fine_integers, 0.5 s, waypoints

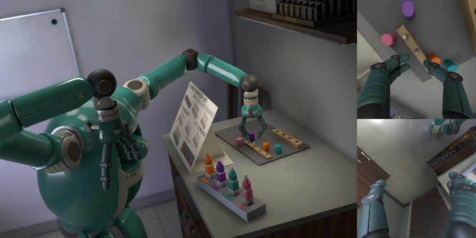R 307 -314 346, 0 0 -100, 0 100 0, 126, tips 0 -75 146, 12 74 147, -12 74 147. L 467 457 81, -1 0 -100, 99 11 -1, 28, tips 0 23 146, 12 -22 147, -12 -22 146. Base. Camera 861 -1082 832, -40 84 -37, 92 37 -14
30683,-31427,34596,-8,31393,37,12610,0,-7489,14559,1151,7363,14674,-1152,7363,14674,46725,45728,8141,-20871,-23331,88,2806,0,2304,14573,1151,-2184,14681,-1152,-2240,14624,0,0,0

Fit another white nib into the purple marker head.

30683,-31447,34599,-9,31392,37,12610,0,-7487,14560,1151,7360,14675,-1151,7360,14675,46619,46043,6997,-20822,-23400,70,2834,0,2316,14570,1152,-2196,14675,-1152,-2238,14630,-5,9,2
